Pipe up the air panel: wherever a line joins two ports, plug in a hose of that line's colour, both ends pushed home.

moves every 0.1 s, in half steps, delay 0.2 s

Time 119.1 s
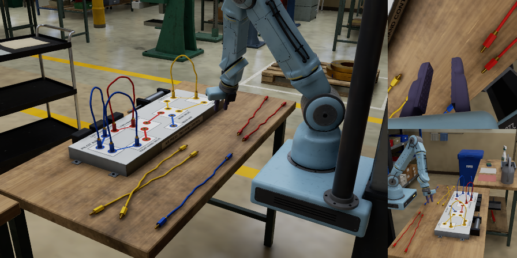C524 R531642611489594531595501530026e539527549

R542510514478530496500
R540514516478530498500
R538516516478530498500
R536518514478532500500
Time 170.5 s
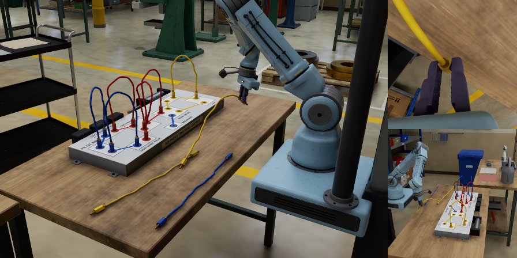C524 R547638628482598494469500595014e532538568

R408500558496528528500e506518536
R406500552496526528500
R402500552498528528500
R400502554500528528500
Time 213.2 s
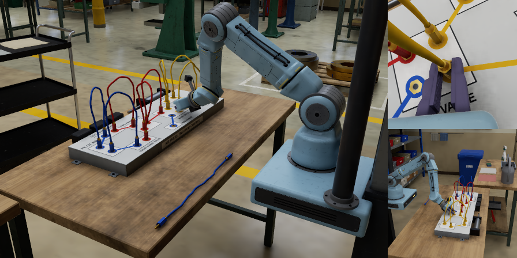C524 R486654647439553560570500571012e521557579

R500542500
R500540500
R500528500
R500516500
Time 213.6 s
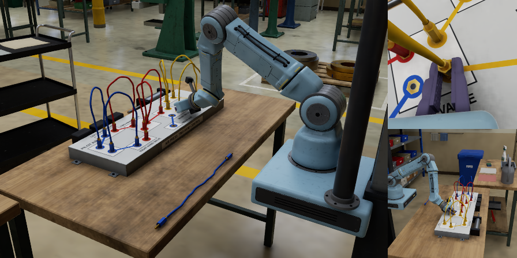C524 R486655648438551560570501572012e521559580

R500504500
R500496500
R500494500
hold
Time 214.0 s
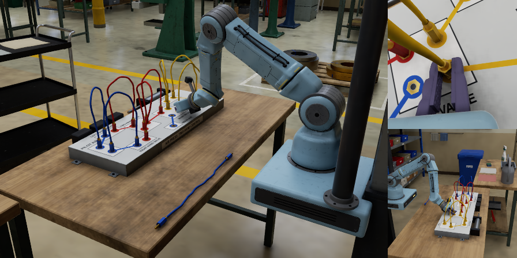C524 R486655648439552559570501571012e521558579

hold
R500494498500500500513
hold
hold
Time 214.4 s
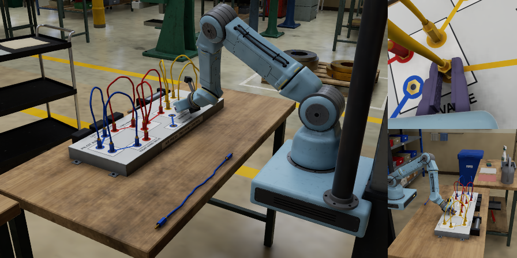C524 R486655648440554559570500571012e521557578

R500500498
hold
hold
R506490494
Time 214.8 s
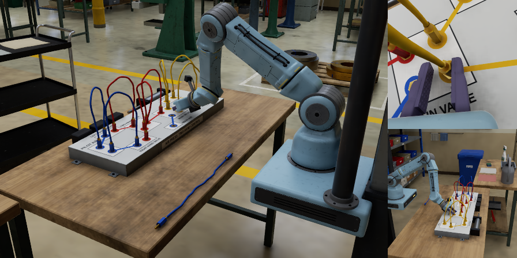C524 R486654648440554559570500571025e521557578

R516468488
R526454480496494496500e540448496
R532458476490482490500
R532466472488474486500
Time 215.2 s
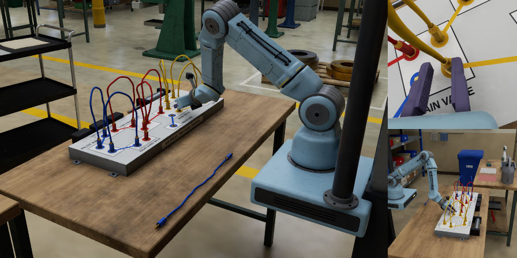C524 R488650645440554559570500572025e523553577

R534468466488470484500
R532474460488468482500
R534478460488470482500
R532484454488470480500
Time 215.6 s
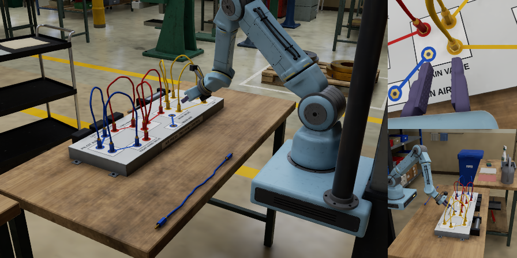C524 R495642638436565541554500584025e536540578

R530488450490468480500
R528494448492468480500
R526498446492470478500
R524500444494470478500
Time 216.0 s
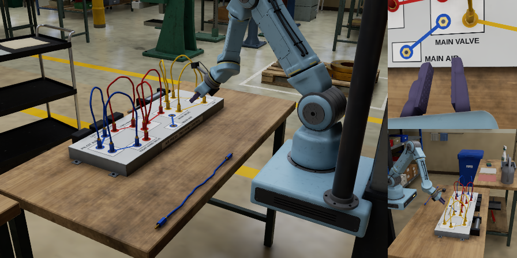C524 R503638626440577519529500596025e549530577

R522502444496470478500
R522504444496470480500
R522506444498470480500
R520506444500468478500
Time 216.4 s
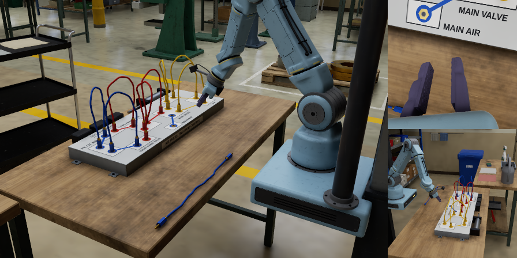C524 R507638615449586505510500600025e551527573

R520506442500468478500
R520504442502470478500
R520504442504470478500
R520506444506470480500
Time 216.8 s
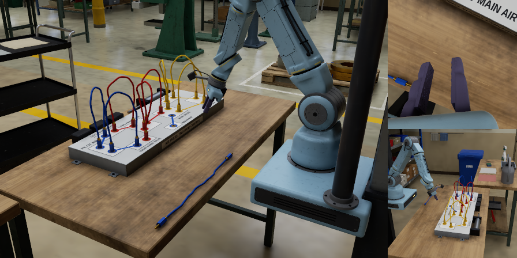C524 R512640603463593495486500599025e550525567

R520506444506470480500
R522504442506470480500
R520504442508470480500
R520508444510470480500
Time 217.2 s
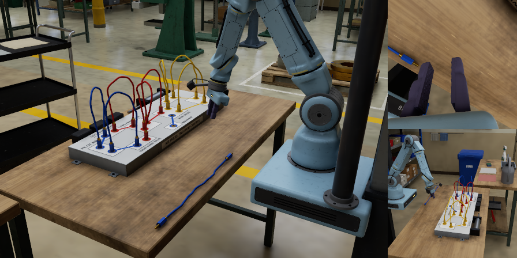C524 R516641590479598492463500593025e548523558

R520510444510470482500
R520512444512470482500
R520516444514470482500
R518522446514470484500
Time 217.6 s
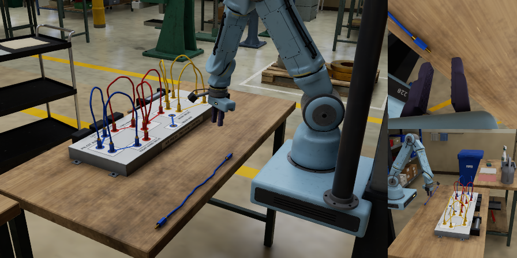C524 R521642578495600497443500582025e546522547

R518526450514468484500
R516530458516470486500e464524430
R512532466516470488500e462530426
R510530474516470488500e464534426
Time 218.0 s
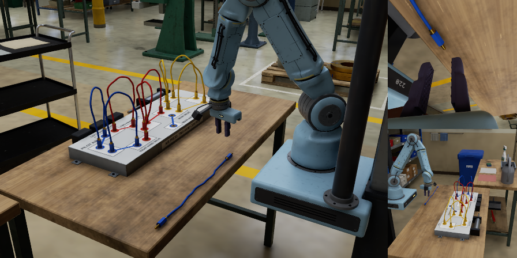C524 R525647567506599508425500566025e542524534

R508524478518470488500e470536424
R504518484514476492500e480528440
R500508492506490496500e490514470
R500502500502498498500
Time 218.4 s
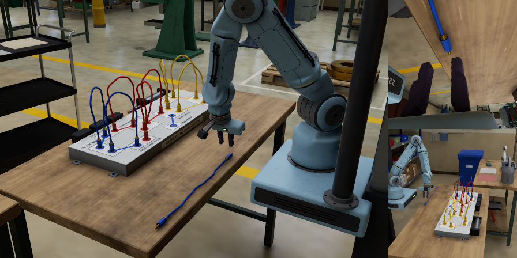C524 R527654561512597523412500547025e534531517

hold
hold
R506522510512502494500
R510542518524504488500
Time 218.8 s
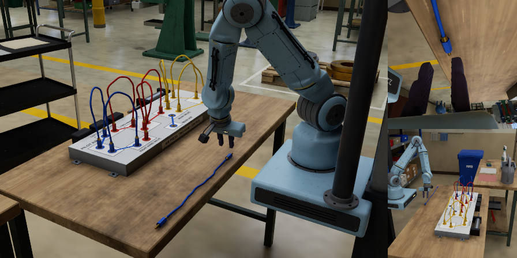C524 R527654560512596525411500545025e532533513

R508544518530504484500
R510536516528504486500
R508530510520504490500
R504526508512502494500
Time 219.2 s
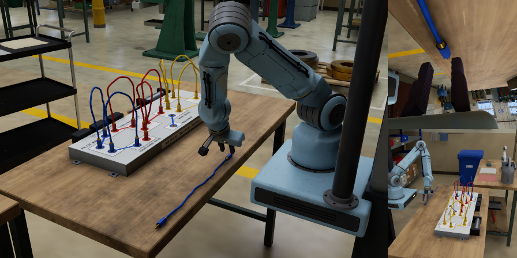C524 R529662564522589540412500547025e523546502

R502520506
R502514504
R502510504
R502508502
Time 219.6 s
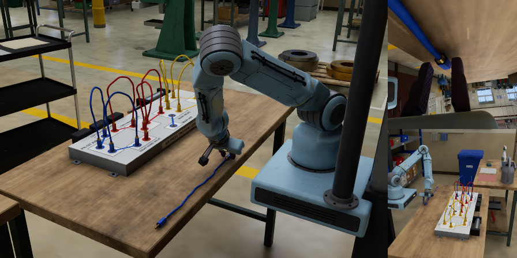C524 R530667565526585547413500548025e518558494

R502506500
hold
R500502500500500500490
R500502500500500500490
R500502500500500500490
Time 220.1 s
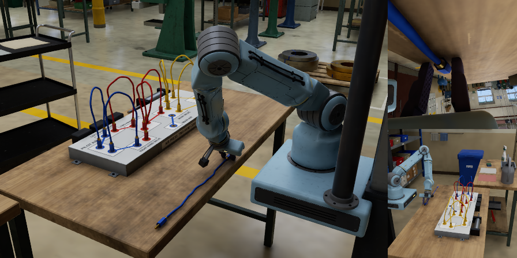C524 R530668566526585547412500548025e516559495

R500502502500500500482
hold
hold
hold
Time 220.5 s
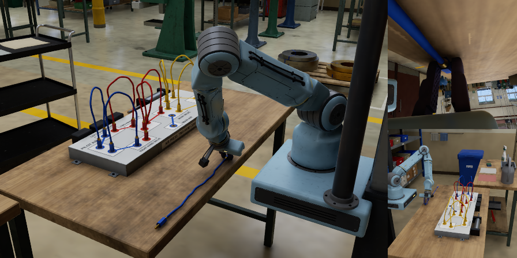C524 R530668566526585547413500548015e516559495

hold
hold
hold
R500482502496504502500
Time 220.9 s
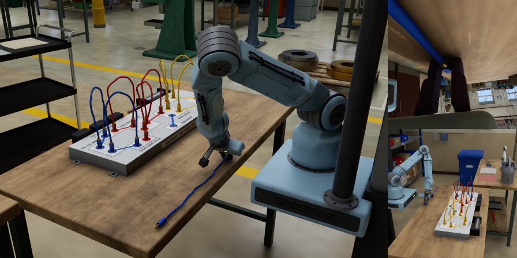C524 R530668566526585547413500548014e516559495

R500460506490510506500
R504448522484516510500
R508448542478522514500
R510454562476524516500
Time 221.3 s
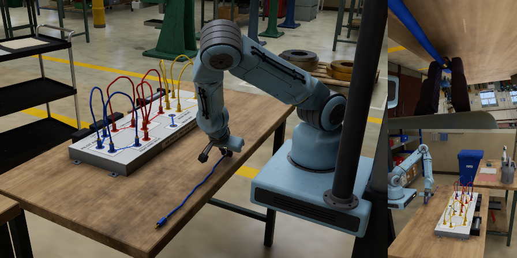C524 R530663567525588541415500553014e520549502

R512460574478524518500
R514468580480524520500e536450630
R514474582480524520500e538464620
R514476582480522520500
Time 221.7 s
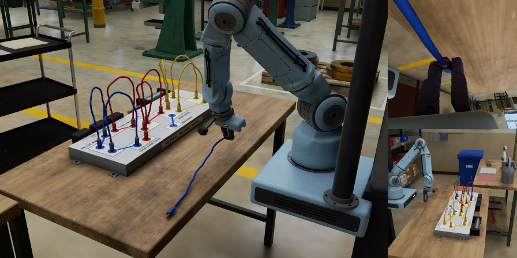C524 R532653581519596521426500567014e528534531

R514474584480524522500
R514474584482524522500
R514476582484524522500
R514476582484524524500
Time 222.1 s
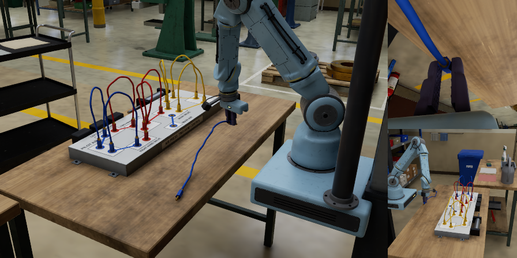C524 R535648597507600506438500578014e536529550

R512476582484524526500
R504476582486524526500
R492476582488524526500
R472480572490524526500
